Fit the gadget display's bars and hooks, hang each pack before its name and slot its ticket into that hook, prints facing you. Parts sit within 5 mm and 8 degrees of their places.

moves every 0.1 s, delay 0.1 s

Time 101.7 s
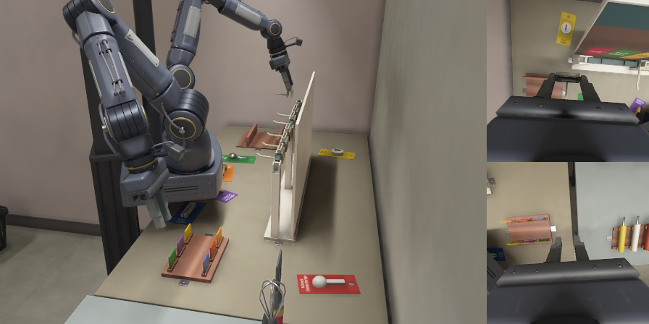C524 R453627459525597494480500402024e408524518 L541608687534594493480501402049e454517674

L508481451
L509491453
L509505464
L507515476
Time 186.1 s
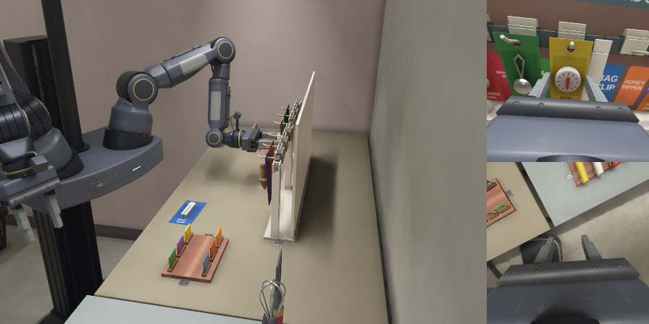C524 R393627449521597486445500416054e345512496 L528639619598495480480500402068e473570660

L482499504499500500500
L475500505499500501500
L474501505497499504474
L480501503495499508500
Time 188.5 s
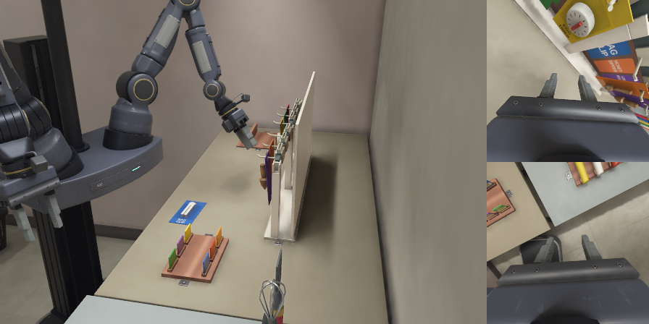C524 R393627449521597486445500416054e345512496 L502643610553580472537449422042e446525648

L478503480497494519500
L476504478498493518500
L474505476498492517500
L472508474498491517500
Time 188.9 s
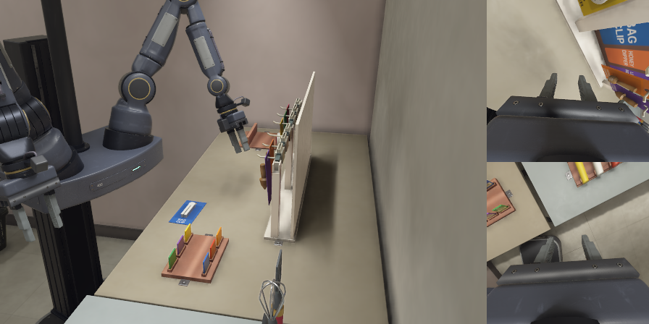C524 R393627449521597486445500416054e345512496 L494644601532590472556458429042e446521640

L469510472498490517500
L467512470498489516500
L464513468498488516500
L463515467498488515500
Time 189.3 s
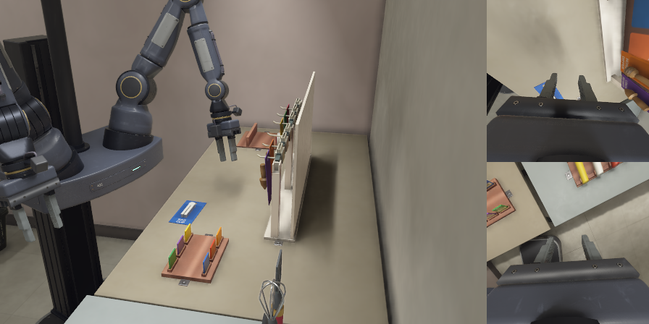C524 R393627449521597486445500416054e345512496 L481648590514595473575472440042e452521629

L461517466498487514500
L460519466498486513500
L459521466497486512500
L460522466497486511500
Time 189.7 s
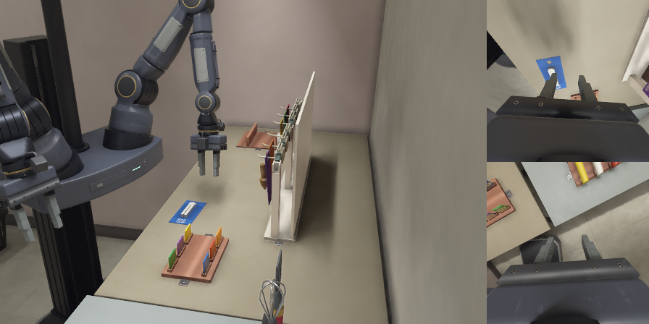C524 R393627449521597486445500416054e345512496 L466655576499596472589488456042e460525616

L468523472497489509500
L477526481498493506500
L488525491499496503500
L495520497
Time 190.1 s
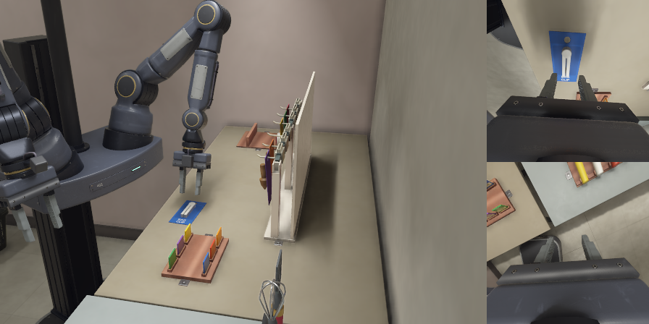C524 R393627449521597486445500416054e345512496 L452666564491594468596499471042e473538607

L499512499
L500506501
L500501501
hold
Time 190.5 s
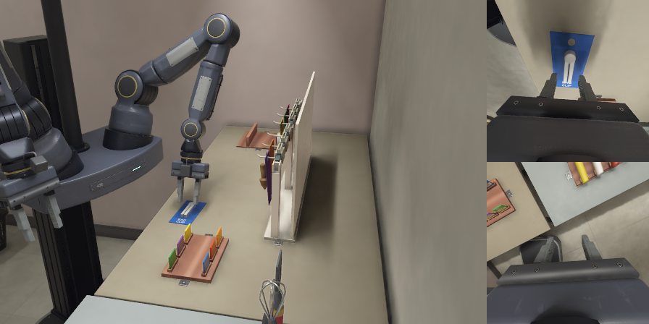C524 R393627449521597486445500416054e345512496 L451672563491594468596500473042e479545605

hold
L500505501
L500511501499499501500
L500514501
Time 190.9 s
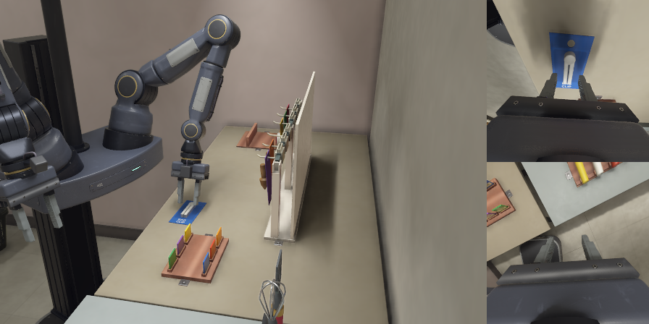C524 R393627449521597486445500416054e345512496 L451673563491594468596500473042e479546605

L500513500499500500496
L499509500
L499503500500500500500
L500500501
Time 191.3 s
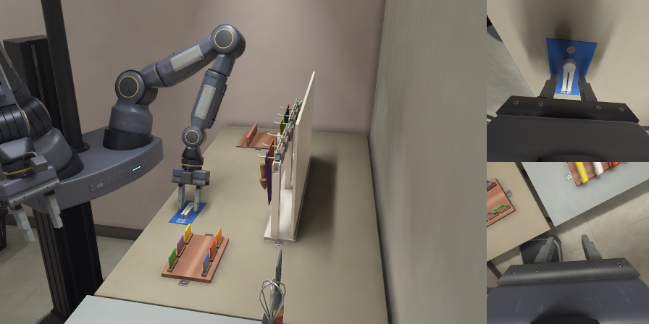C524 R393627449521597486445500416054e345512496 L451678563491594466596500473040e483553606

L500500501500500500496
hold
L499499500500500500496
hold
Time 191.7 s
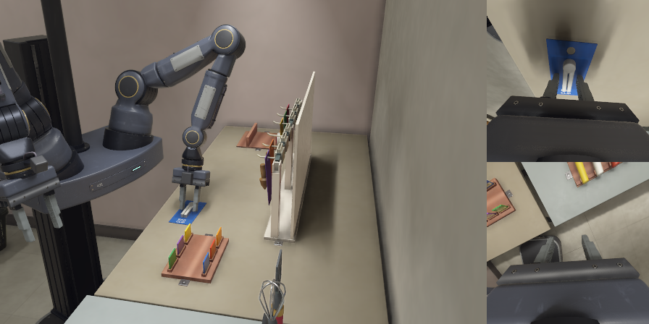C524 R393627449521597486445500416054e345512496 L451678563490594467596500473029e483553606

L499499501500500500496
hold
L500500501500500500496
hold
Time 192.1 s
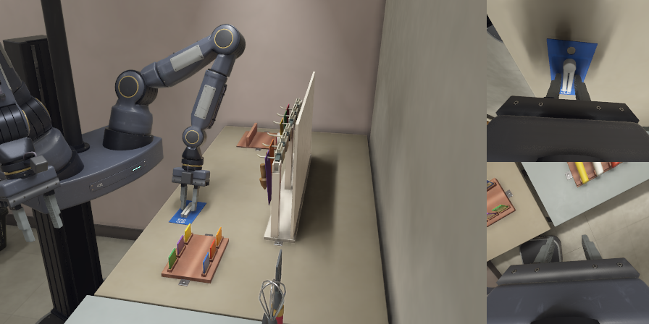C524 R393627449521597486445500416054e345512496 L451678563490594467596500473021e483553606

L499500500500500500496
hold
L499499500500500500496
hold
hold
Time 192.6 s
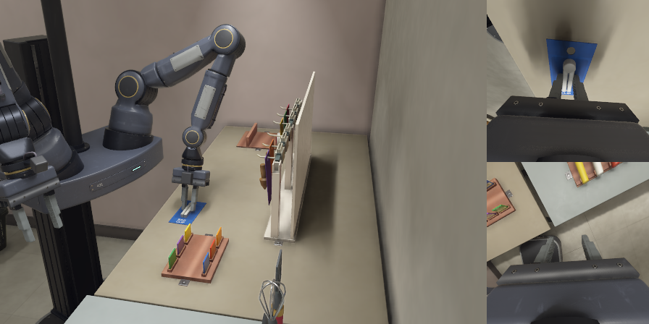C524 R393627449521597486445500416054e345512496 L451678563490594467596501473019e483553606

L500500501
hold
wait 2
L499493501
L499487501500500499500
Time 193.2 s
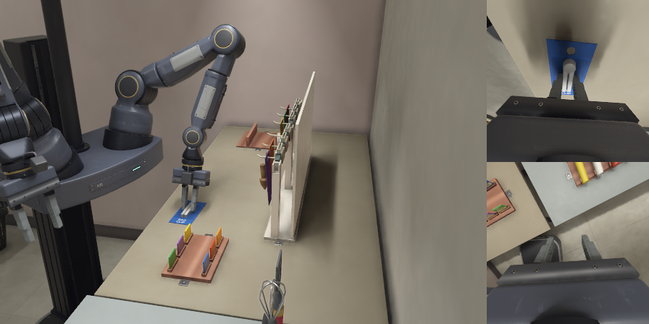C524 R393627449521597486445500416054e345512496 L451678563490594467596500473019e483553606

L502483503500502498500
L506482506500503496500
L513481513500506493500
L518481518500510490500
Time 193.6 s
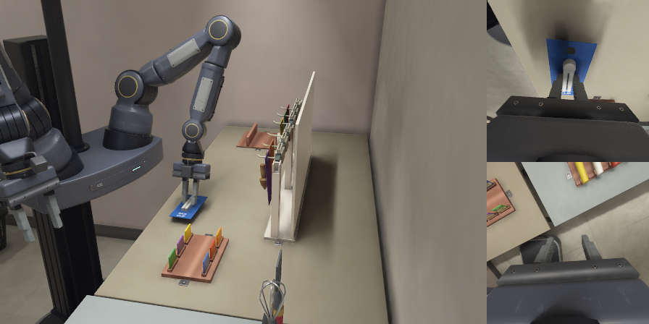C524 R393627449521597486445500416054e345512496 L452673564492594467596499472019e479545607

L522481522501512487500
L523482523502512486500
L523484522502512485500
L524486522502512485500
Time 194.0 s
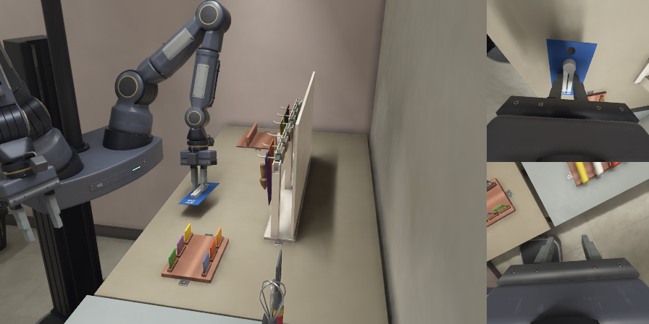C524 R393627449521597486445500416054e345512496 L461664572503595468588482457019e471535613

L524488522503511485500
L523490522503511485500
L522491520503511484500
L522492520504511484500
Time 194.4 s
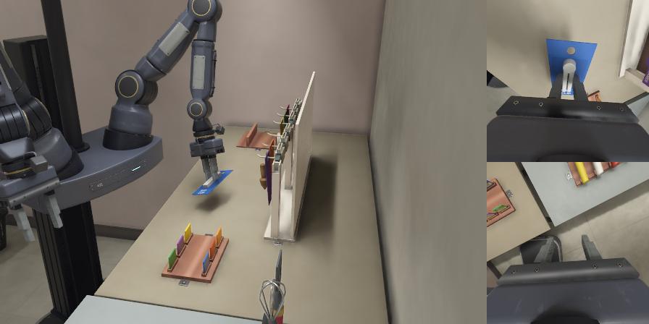C524 R393627449521597486445500416054e345512496 L471659581519594470574467442019e465529619

L521494518505510484500
L520495516505509484500
L519495515505509484500
L519495515506509484500e505504495
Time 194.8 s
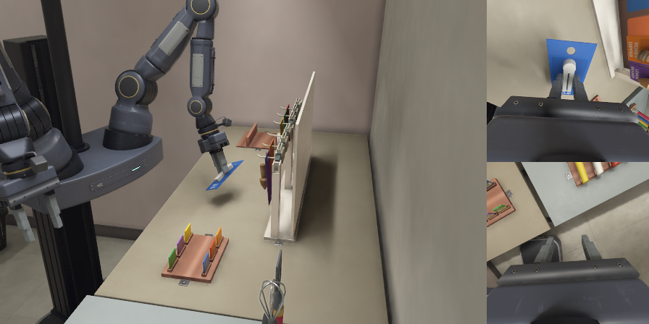C524 R393627449521597486445500416054e345512496 L480657589535589471556456430019e463528621

L518496513506509484500e509506492
L518496511506509483500e511509492
L516495510507508483500e511510492
L515494509507507484500
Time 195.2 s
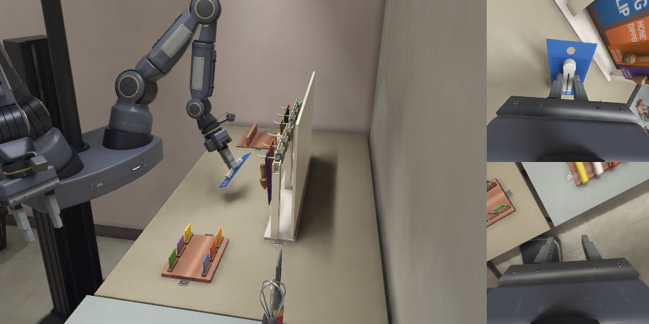C524 R393627449521597486445500416054e345512496 L488655594552581473534451420019e466530619

L514494507508506484500
L514494506508506484500
L513493503508507484500
L512491502509506484500
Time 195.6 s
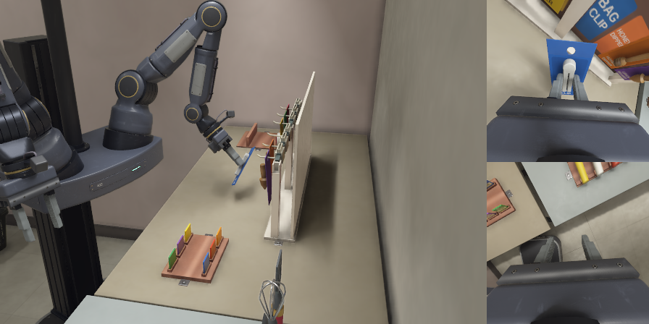C524 R393627449521597486445500416054e345512496 L495653597567570475515455412019e471535615

L511489501510506484500
L510488499510505485500
L510487498510505484500
L509486496510505484500
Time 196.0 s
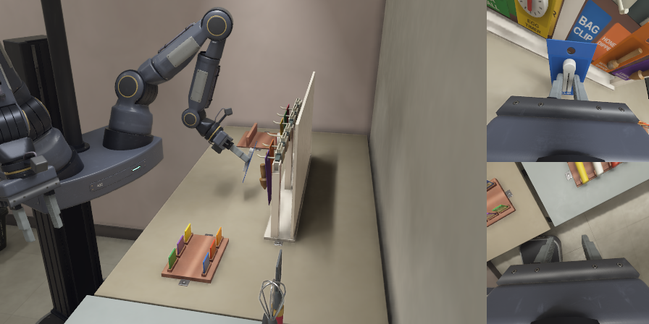C524 R393627449521597486445500416054e345512496 L500649597579557478498467406019e476540610

L508484495511505485500
L507483493511504486500
L507482492512504485500
L507483492511503486500
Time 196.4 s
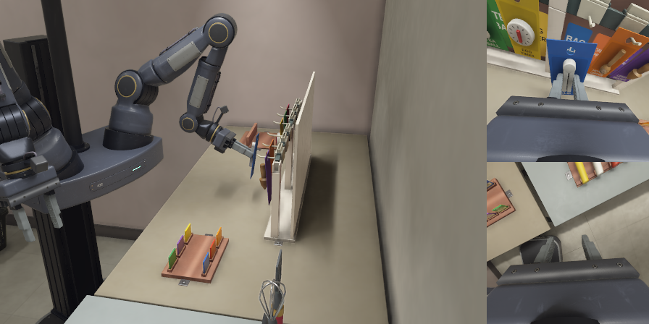C524 R393627449521597486445500416054e345512496 L503643595587544479486481403019e478544602

L508485493508502489500
L510490494506501493500
L512495496503501496500
L511498498
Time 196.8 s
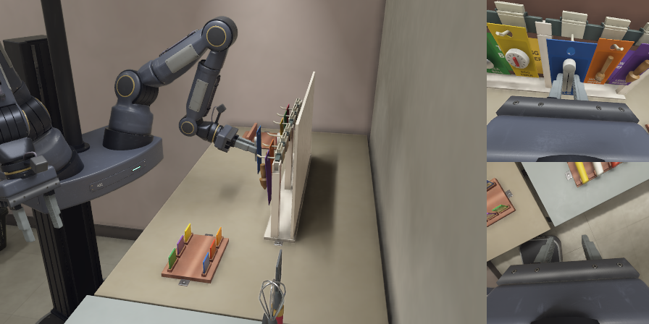C524 R393627449521597486445500416054e345512496 L507637591593530481480499402019e477545596

L507499499
hold
hold
hold
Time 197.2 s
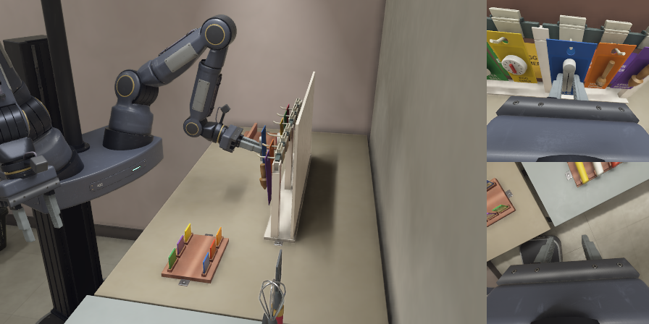C524 R393627449521597486445500416054e345512496 L511636590594529481480500402019e477544596

L502500501
L506501500
L509502499
L509503498
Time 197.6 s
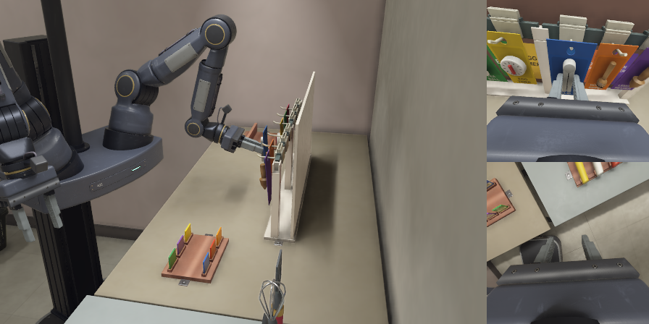C524 R393627449521597486445500416054e345512496 L513637590594529481480500402019e477544596

L510503498
L510503499
L510502499
L510501499
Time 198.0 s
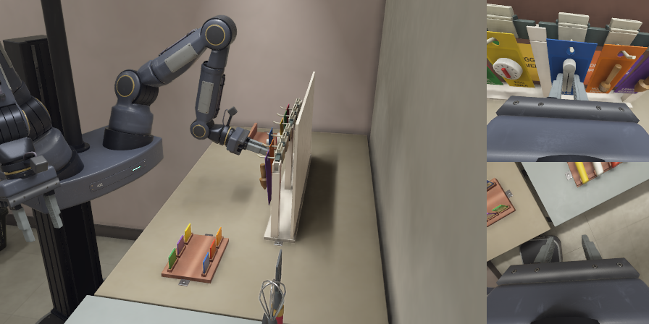C524 R393627449521597486445500416054e345512496 L517638589594529481480500402019e477545596

L509501498
L506502499
L503502499
hold
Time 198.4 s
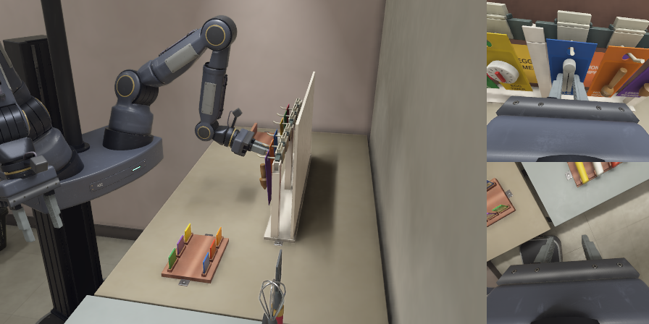C524 R393627449521597486445500416054e345512496 L521639589594529481480500402019e477545596

hold
hold
L499500501500500500520
hold
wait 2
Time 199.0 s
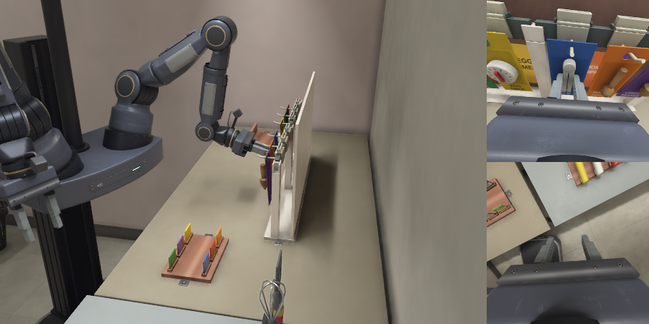C524 R393627449521597486445500416054e345512496 L521640588594529481480500402019e477545596

hold
hold
hold
hold
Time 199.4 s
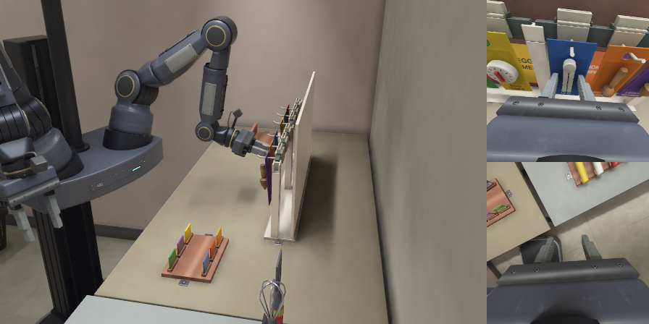C524 R393627449521597486445500416054e345512496 L521640589594529481480500402039e477545596

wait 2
L497498501
L491496502
L483494503500501500500
L476493503
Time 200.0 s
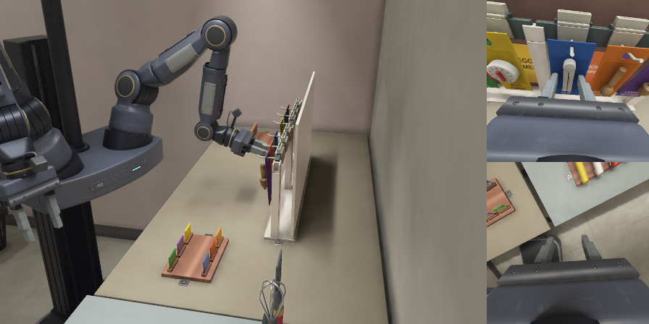C524 R393627449521597486445500416054e345512496 L519639589594529481480500402039e477545596

L475496499502503502483
L478501490505507503500
L483506481507510505500
L485511474508512506500
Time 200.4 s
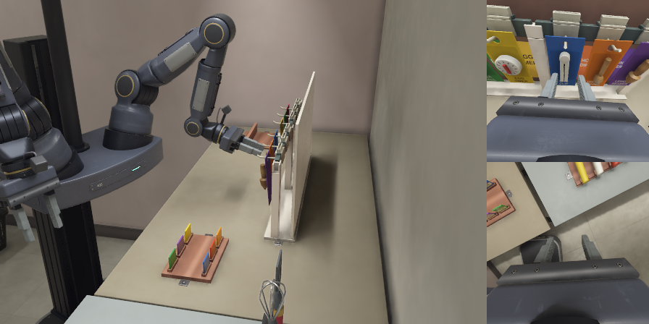C524 R393627449521597486445500416054e345512496 L510638588592532477475503403039e476543595

L487512470509514507500
L487510469510515507500
L487508468511515508500
L487506469511514508500
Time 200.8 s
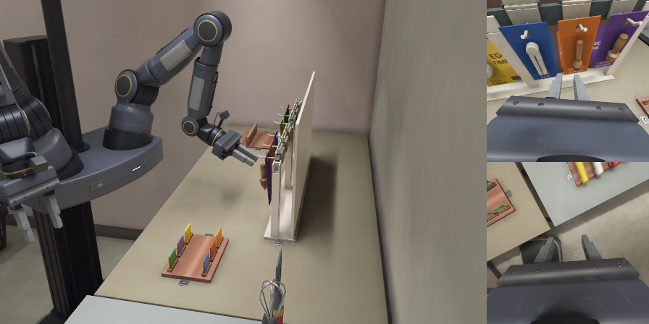C524 R393627449521597486445500416054e345512496 L504642575582545465456512411022e472540590

L487505468510514507500
L487504468510514507500
L487503467511514507500
L487501467511513507500
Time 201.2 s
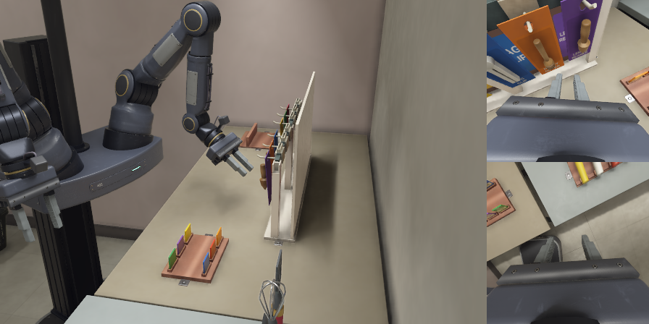C524 R393627449521597486445500416054e345512496 L499645562569559458437519425022e464533586

L487501467511513508500
L488500467511514508500
L488500468512514508500
L487500468512514507500
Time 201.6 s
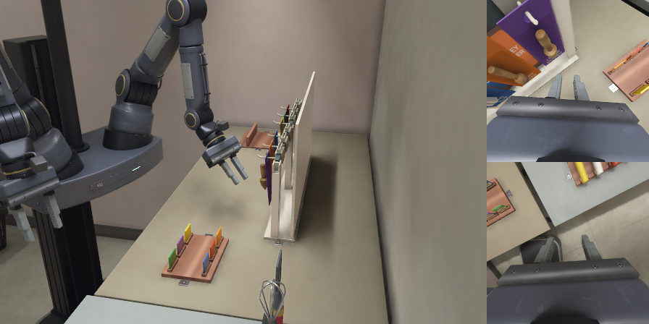C524 R393627449521597486445500416054e345512496 L494646548554572456422523442022e454526583

L487500467512514507500
L487500468512513507500
L488500469512513507500
L487500468512513507500
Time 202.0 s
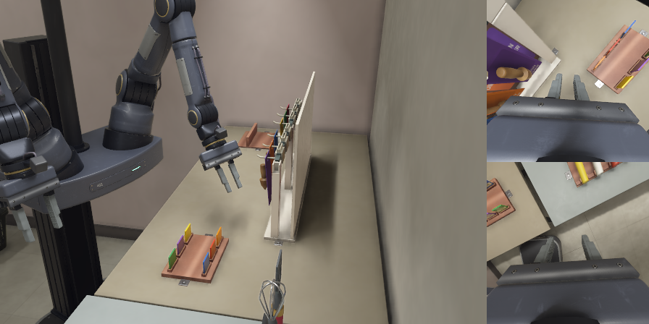C524 R393627449521597486445500416054e345512496 L489646534538584461410523462022e447524578

L487502469512513508500
L488503470512513507500
L488504471512513507500
L488505471512513507500
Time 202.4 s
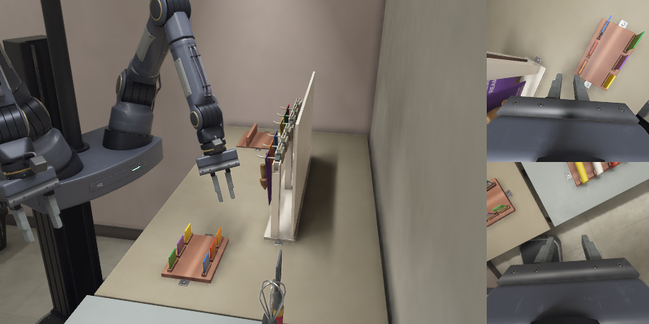C524 R393627449521597486445500416054e345512496 L484647520522593471403518484022e446526572

L488508472512513507500
L488511473513513507500
L489513475513512506500
L490516477512512506500
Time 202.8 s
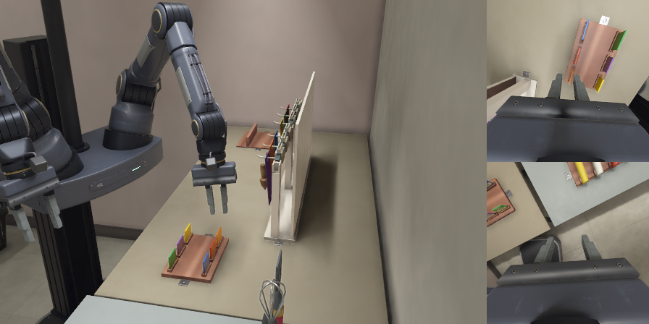C524 R393627449521597486445500416054e345512496 L479650508508599486401509505022e448534562

L491521482509510505500
L494524489506506503500
L496523495503503501500
L498519499
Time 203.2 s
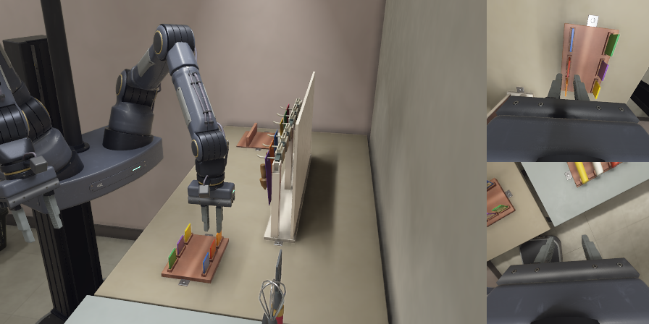C524 R393627449521597486445500416054e345512496 L476658500500600499402500519022e450547552

L500512501
hold
L500501501
hold
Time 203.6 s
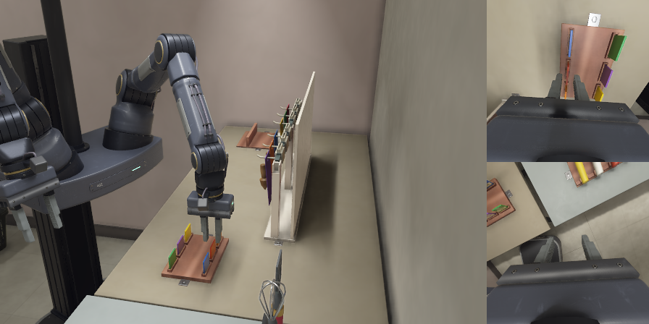C524 R393627449521597486445500416054e345512496 L475664499500600501402500520022e451551550

hold
L500504501
L501509502499500500500
L501512502
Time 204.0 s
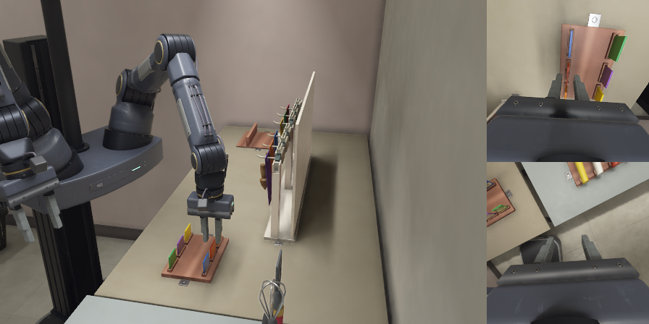C524 R393627449521597486445500416054e345512496 L475665499500600500402500520022e451552550

L500510502500500500497
L499506501
L500503501
hold
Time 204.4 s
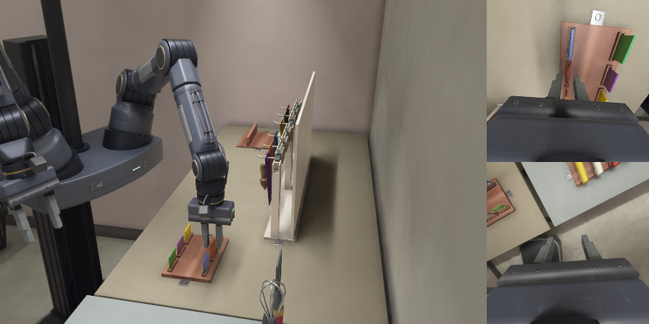C524 R393627449521597486445500416054e345512496 L475670499500600500402500520022e452554549

hold
L499499501499500500497
hold
L500499501500500500497
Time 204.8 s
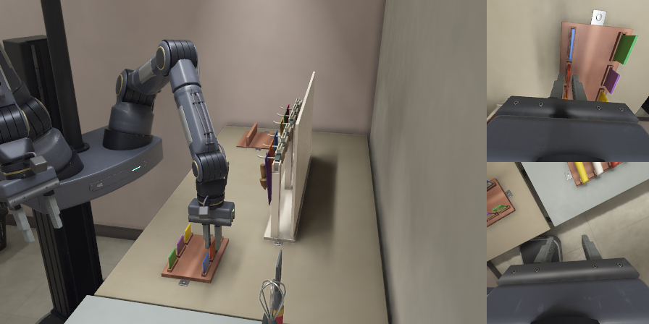C524 R393627449521597486445500416054e345512496 L476670499500600500402500520016e452555549

hold
L500499501500500500497
hold
L499499501500500500497
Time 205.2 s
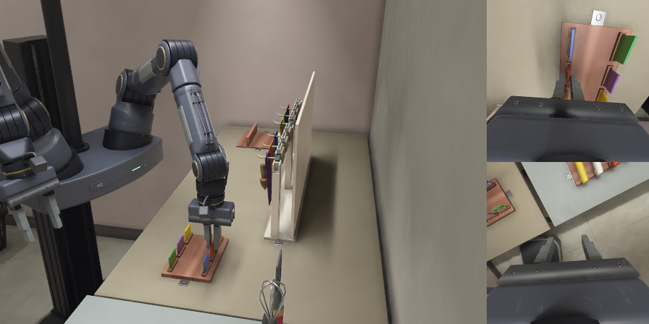C524 R393627449521597486445500416054e345512496 L476670499500600500402500520010e452555548

hold
L500500501500500500497
hold
hold
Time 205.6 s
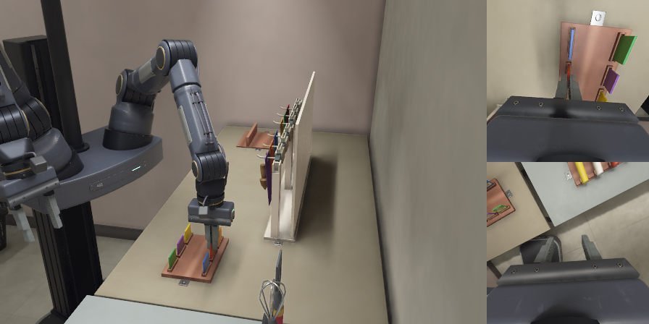C524 R393627449521597486445500416054e345512496 L475670499500600500402500520004e452555548

L499499502500500500507
hold
L500499501
hold
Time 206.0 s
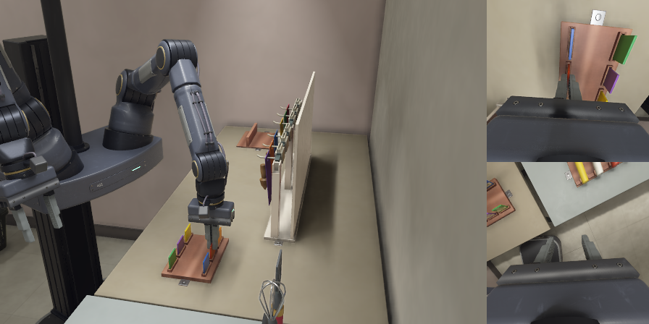C524 R393627449521597486445500416054e345512496 L475670499500600500402500520004e452554548

hold
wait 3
L500493501
L500485502
L503472504
